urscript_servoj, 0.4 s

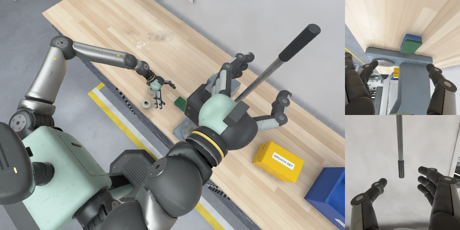R joints 8 135 42 107 -50 -1 58, 563 -286 788, 100 2 -9, -2 100 0, 70, tips 0 -45 145, 23 43 147, 0 43 147, -23 43 147. L joints 101 36 -122 90 -22 21 -12, 639 53 131, 18 -65 -74, 97 24 2, 110, tips 0 64 145, 23 -102 129, 0 -63 147, -23 -102 129. Torso joints 931. Camera 344 -278 1049, 22 23 -95, 70 -71 -1
servoj([0.1391, 2.3643, 0.7385, 1.8753, -0.8662, -0.0194, 1.0118]) # right
rq_move(113) # right
set_thumb([0.000, -0.045, 0.145]) # right
set_index([0.023, 0.043, 0.147]) # right
set_middle([0.000, 0.043, 0.147]) # right
set_ring([-0.023, 0.043, 0.147]) # right
servoj([1.7647, 0.6239, -2.1358, 1.5692, -0.3764, 0.3650, -0.2032]) # left
rq_move(33) # left
set_thumb([0.000, 0.064, 0.145]) # left
set_index([0.023, -0.102, 0.129]) # left
set_middle([0.000, -0.063, 0.147]) # left
set_ring([-0.023, -0.102, 0.129]) # left
set_torso([0.931])

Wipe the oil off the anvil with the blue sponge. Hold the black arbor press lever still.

servoj([0.1226, 2.3585, 0.7340, 1.8610, -0.8218, -0.0759, 0.9925]) # right
set_thumb([0.000, -0.045, 0.144]) # right
servoj([1.7047, 0.6325, -2.1245, 1.5492, -0.3516, 0.3022, -0.1612]) # left
set_thumb([0.000, 0.065, 0.145]) # left
set_index([0.023, -0.103, 0.128]) # left
set_middle([0.000, -0.063, 0.146]) # left
set_ring([-0.023, -0.103, 0.128]) # left
